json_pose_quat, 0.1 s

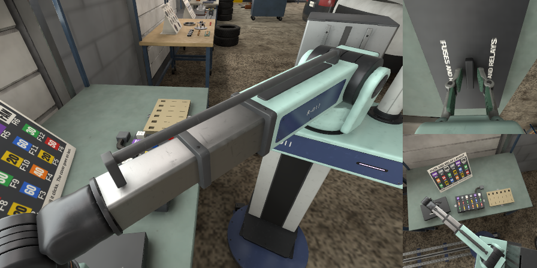R 652 -316 58, 0 0 -100, -53 85 0, 32. Base. Camera 646 -88 537, -71 -35 -62, -44 90 0
{"arm": {"position": [0.652, -0.316, 0.058], "rotation": [0.000, -0.278, 0.961, 0.001], "gripper": 0.032}, "base": [0.000, 0.000, 0.000]}

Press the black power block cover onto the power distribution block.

{"arm": {"rotation": [0.000, -0.275, 0.962, 0.001], "gripper": 0.000}}
